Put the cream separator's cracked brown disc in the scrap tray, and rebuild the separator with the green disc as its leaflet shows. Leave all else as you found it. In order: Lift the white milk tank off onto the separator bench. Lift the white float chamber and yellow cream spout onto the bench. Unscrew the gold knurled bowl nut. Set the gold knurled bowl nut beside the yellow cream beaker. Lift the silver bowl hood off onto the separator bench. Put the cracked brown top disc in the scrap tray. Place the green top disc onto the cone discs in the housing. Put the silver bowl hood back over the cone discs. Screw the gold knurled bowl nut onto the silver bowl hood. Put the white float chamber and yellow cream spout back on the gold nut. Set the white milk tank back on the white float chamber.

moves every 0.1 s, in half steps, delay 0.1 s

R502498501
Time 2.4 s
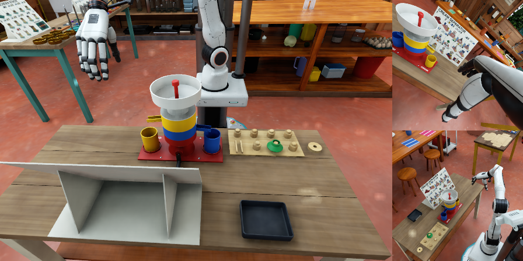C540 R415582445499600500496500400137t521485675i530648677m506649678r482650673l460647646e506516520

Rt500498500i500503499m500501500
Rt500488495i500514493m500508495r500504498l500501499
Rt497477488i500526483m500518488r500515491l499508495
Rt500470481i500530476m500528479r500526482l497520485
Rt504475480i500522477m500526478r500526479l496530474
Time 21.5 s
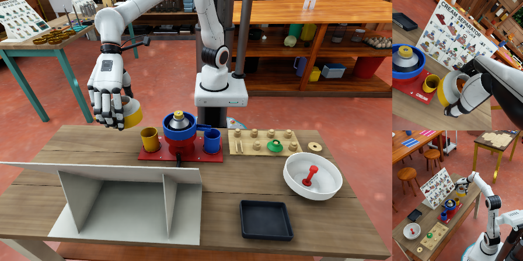C540 R430609402501600500495500400118t521498677i530641679m505632678r482634672l461634652e499521504

R415556510
R415556510
R413556509
R418552509
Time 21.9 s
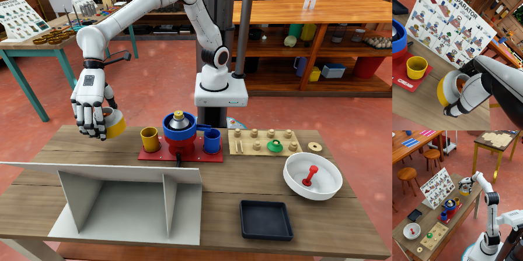C540 R410622404501600501495501400118t522498677i530641679m505632678r482634672l461634652e485529498

R433548507
R453546505
R475544504t501527502i499491502
R495538501
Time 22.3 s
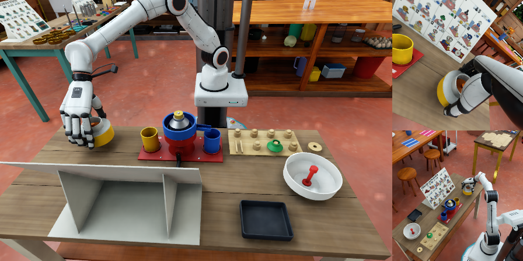C540 R399634405501600501495501400118t522498677i530641679m505632678r482634672l461634652e476536494

R503526499
R503516502499500502500
R502504501
hold
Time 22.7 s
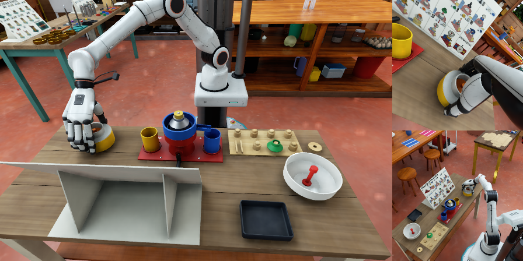C540 R399638405500600500495500400117t522498677i530641679m505632678r482634672l461634652e475537494

hold
Rt500527502
R502500501t500520502i500494502m501497500
R502498501t500507501i500498501m500499500l500501500
Rt500499500i500501500m500501500
R502496501t500497500i500501500r500502500
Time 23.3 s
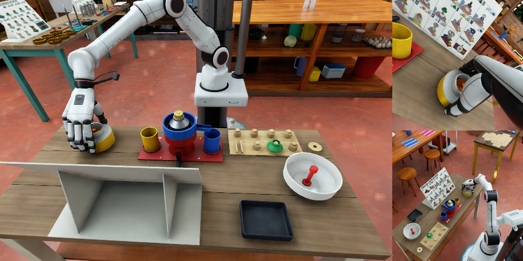C540 R398638405500600501495501400118t522498677i530642679m505633678r482634672l461635652e475537493

R502494501t500497500i500502499m500501500r500503500l500502499
R503484502t500498500i500502499m500502500r500504500l500503499
R503472502t500494500i500507497m500507500r500507500l500506497
R502452501t500487497i500519491m500517499r500516499l499513493
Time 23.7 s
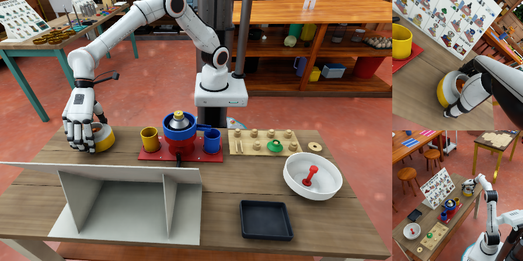C540 R399636405500600500495500400123t522493677i530640679m505635678r482638672l461637651e476536494

R502434501t500486496i500523489m500517497r500516498l499513493
R501428503t500491496m500512497l499510494
R501440503t500497498i500502498
R502458501i500496502
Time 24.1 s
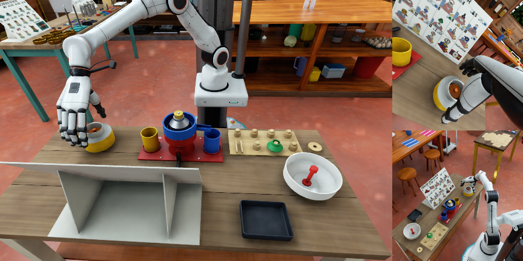C540 R399623405499600500495500400137t522480673i530663669m505653676r482654671l460650644e478533496

R502472501i500494504l499504498
R502486501i500495503
Ri500495503l499503498
hold
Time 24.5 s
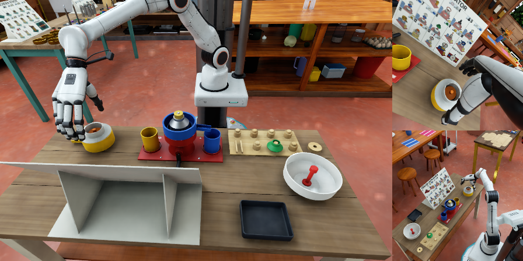C540 R399618405500600500495500400137t521480673i530656673m505654675r482655670l460652642e479533496

Rl500499500
hold
hold
R503498502
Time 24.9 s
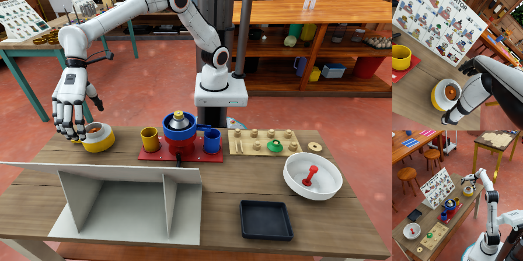C540 R399618405500600500495500400137t521480673i530653674m505654675r482655670l460651642e479533496

R504498500
hold
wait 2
Rm500498500
Rt500501501i498499501m500479500r500489502l501498502
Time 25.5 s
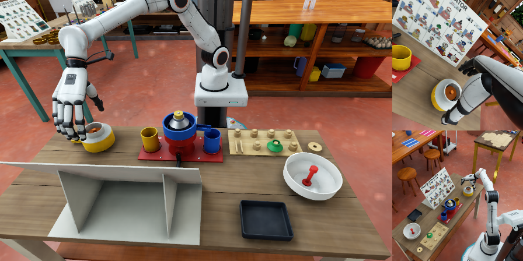C540 R399618405500600500495500400137t521480673i530653674m505653675r482655670l460651642e479533496

Rt500502502i495497502m501435483r500447496l503471511
Rt500504502i493495501m503417450r502409460l508425499
Rt500504502i494495501m503440438r503423432l510409460
Rm503474452r503461437l506440434
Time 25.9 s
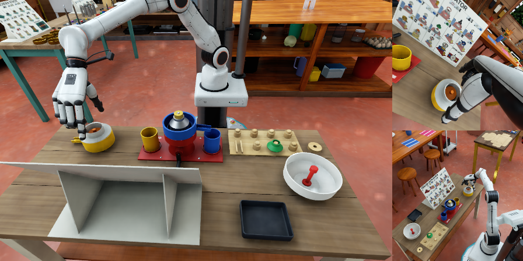C540 R399619405500600500495500400102t521483675i523645678m508568629r484564632l467574639e479533496

Rm501494479r501492468l503480450
Rm500498492r501499492l500499480
Rr500500497l501500497
Rr500500497l501500497
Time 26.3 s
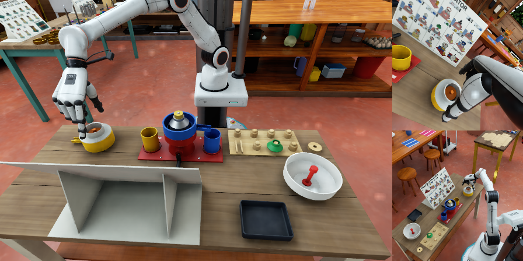C540 R399618405500600500495500400097t521484675i522643678m509562606r486557600l470554589e479533496

Rr500500497
Rr500500497l501500497
Rr500500497l500501498
R502496501t500507501i500499500r500501497l500501498
R503486502t500512501i500494500
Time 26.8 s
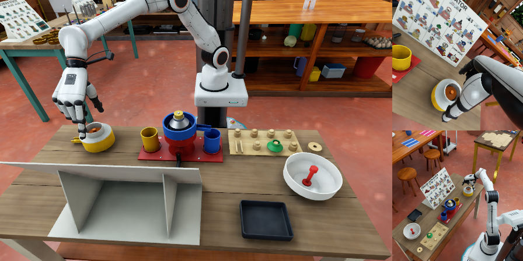C540 R399618405500600500495500400095t521486676i522642678m508562606r486557595l470555585e479533496

R508476502t500515501i500491500
R523468500t500513500i500492499
R546466497t500513500i500491499
R570466495t500513500i500489500
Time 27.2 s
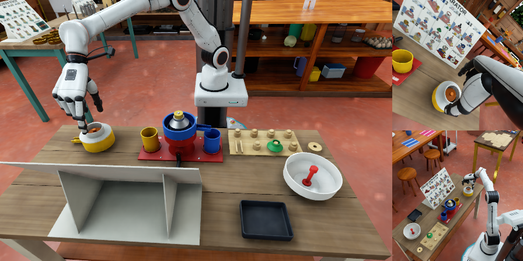C540 R404613404500600500495500400071t522504676i522630678m508562606r486557594l470555585e483530498

R589470495t500513500i500488500
R599474494t500511500i500488500
R602474493t500510500i500489500
R601472495t500501500i500498500m500500499
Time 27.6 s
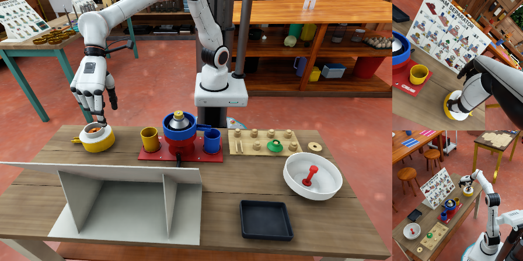C540 R424607403499600500495500400048t522519677i522615678m508562606r486557594l470555585e497521504

R601472495t500509499i500491499m500500497r500500497l500501498
R602472493t500501500i500496500m500499500r500500499l500501500
R602474493i500498500m500500501
R601474495t500509499i500491499m500500499r500500499l501500499
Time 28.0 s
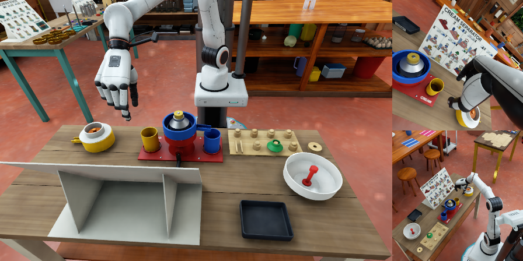C540 R447601401499600500494500400042t522523676i522609678m508562605r486557593l470556584e510517512

R601474495t500501500i499500500m500500501r500500501l501499500
R599474494m500500501
R596474494i500505501m500500501
R587476494
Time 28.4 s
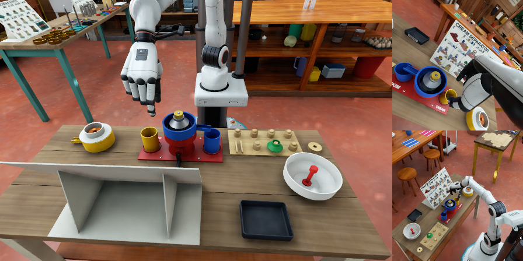C540 R469596399499600500495500400040t522524676i521609678m509562606r486557594l470555584e519515520

R575480496501500498500
R558494497
R541508497
R524526498
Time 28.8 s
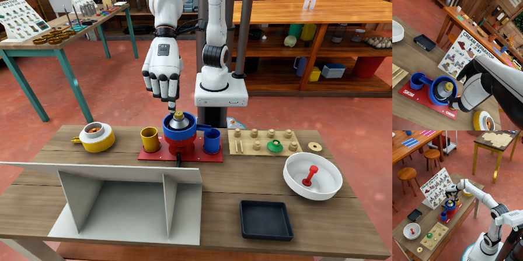C540 R482594398499600500494500400041t522524676i522610678m509562605r486557594l470555584e522514524

R509540501
R502536501
R499522502
R499508502
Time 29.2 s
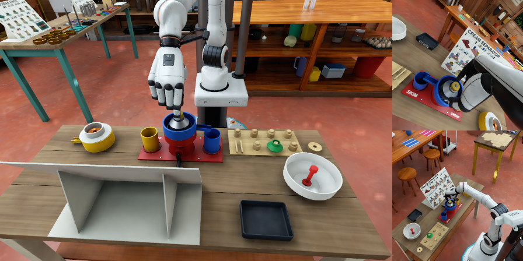C540 R483602398500600500495500400041t522524676i522610678m509562605r486557594l470555584e522514523

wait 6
R499500502
hold
hold
R500500500
hold
hold
R502498513
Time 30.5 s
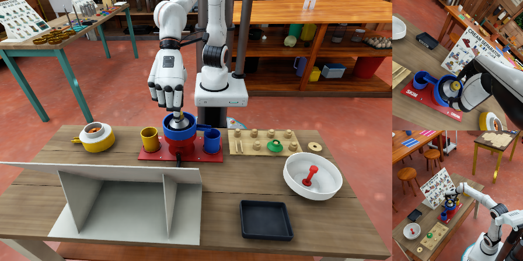C540 R483602398500600500495500400041t522524676i522610678m509562605r486557594l470555584e522514523

R505500524
R516500524
R528500519
R528500524i500495499
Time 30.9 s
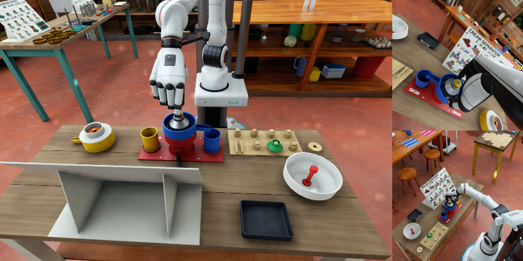C540 R485602401500600500494500400043t522524676i521614679m509562605r486557594l470555584e524514528

R521498531i500493499
R505498535i500493499
R490498536i500492499
R474498529i499492499
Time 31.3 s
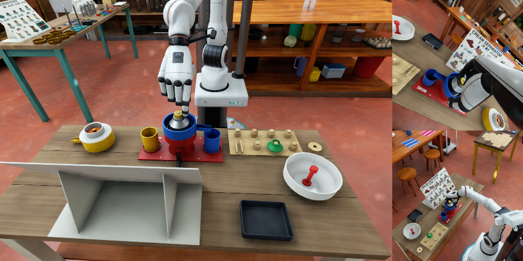C540 R490602407500600499495499400043t522524676i523613678m509562605r486557594l470555584e527514534

R464498521i498496500
R459500506
R460500493i498502501
R468500479i498505501
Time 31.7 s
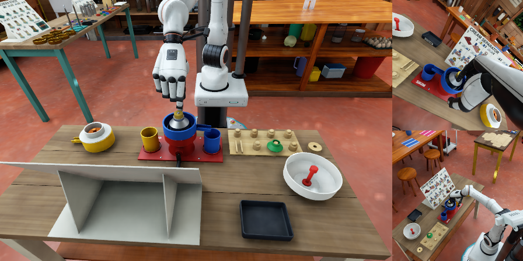C540 R482602411500600500495500400037t522524676i522602677m509562605r486557594l470555584e526514532

R478500471i499507501
R493500465i499509501
R510502464i500511500
R525502470i500510500
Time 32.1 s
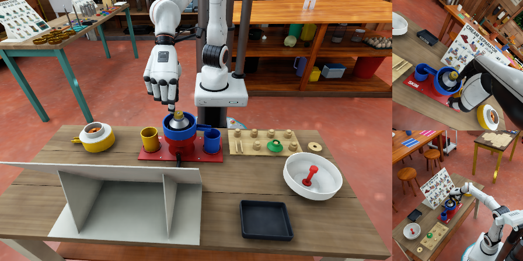C540 R478602405500600500494500400039t522524676i520605678m509562605r486557594l470555584e523514526

R537500480i501506500
R540498496
R537498508i502497500
R530498520i501495500
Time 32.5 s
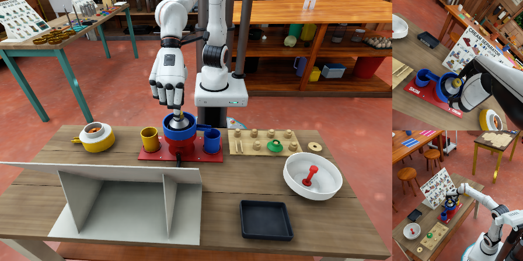C540 R485602401500600500494500400044t522524676i520616678m509562605r486557594l470555584e524514528

R521498531i501494500
R505498535i500494500
R491498534i500494500
R475498527i500495500
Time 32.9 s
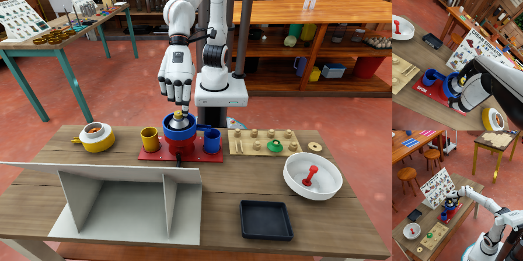C540 R489602408500600500495500400042t522524676i522611678m509562605r486557594l470555584e527514534

R464498518i499496500
R456500507i498499500
R458500492i498503500
R467500478i498505500
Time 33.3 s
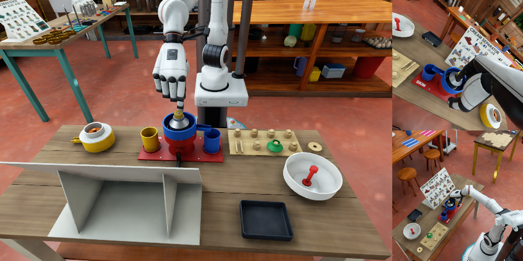C540 R482602411500600500495500400037t522524676i523602678m509562605r486557594l470555584e526514533

R476500470i498508500
R493500465i498511501
R510502464i498513501
R526502469i499511501
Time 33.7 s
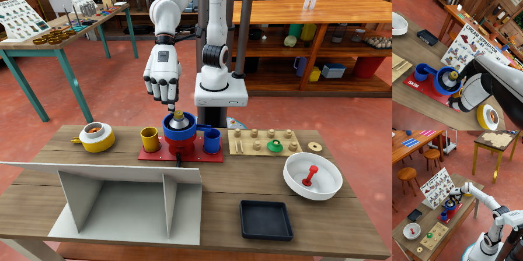C540 R478602405500600500494500400039t522524676i520606678m509562605r486557594l470555584e523514527

R537500478i501506500
R538498495
R537498508i502498500
R529498522i501496500
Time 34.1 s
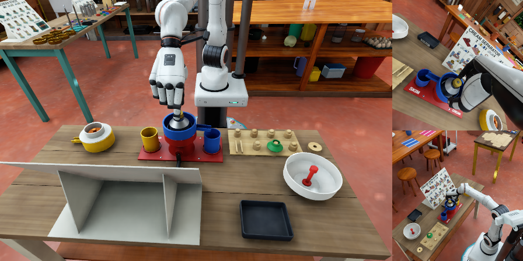C540 R486602401500600500494500400044t522524676i520617678m509562605r486557594l470555584e524514528

R519498530i501495500
R506498534i501494500
R491498534i500492500
R475498527
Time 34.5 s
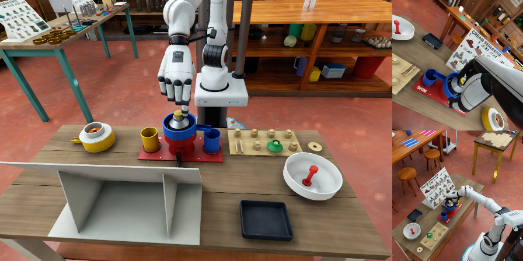C540 R489602408500600500495500400042t522524676i522613678m509562605r486557594l470555584e527514534

R464498518i499495499
R456500507i498499499
R458500492i498503500
R466500480i497505500
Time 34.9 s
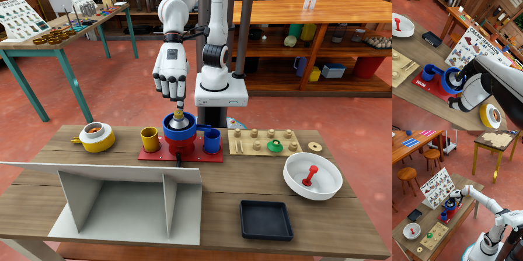C540 R482601411500600500495500400037t522524676i523603677m509562605r486557594l470555584e526514533

R476500470i497508501
R494500464i498510501
R508500463i499511501
R525500470i500510501
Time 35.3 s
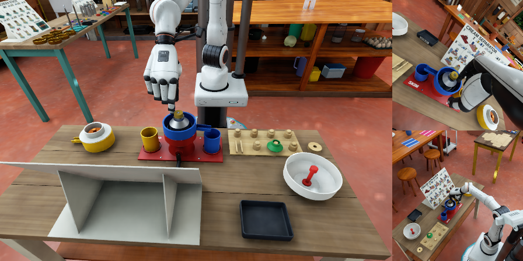C540 R478601405500600500494500400039t522524676i519607678m509562605r486557594l470555584e523514527

R536500479i501505501
R538500495
R537498508i502497500
R530498520i502496500
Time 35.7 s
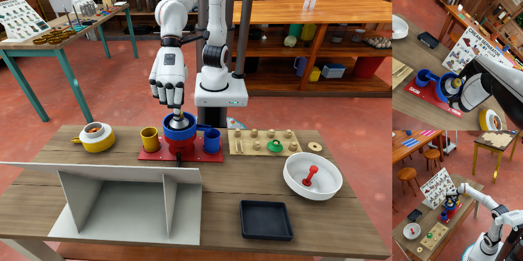C540 R486602401500600500494500400044t522524676i520617679m509562605r486557594l470555584e524514528

R519498530i502494499
R503500534i501494499
R490498533i500493499
R477498526
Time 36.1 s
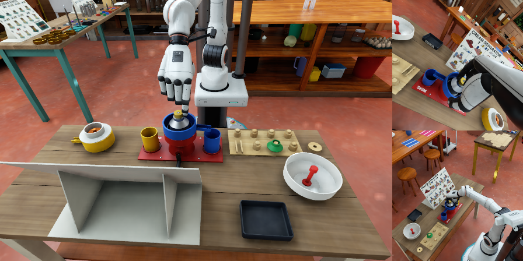C540 R489602407500600500495500400042t522524676i523612678m509562605r486557594l470555584e526514533

R465498519i498496500
R456498507
R458500492i497502500
R466502480i497505501
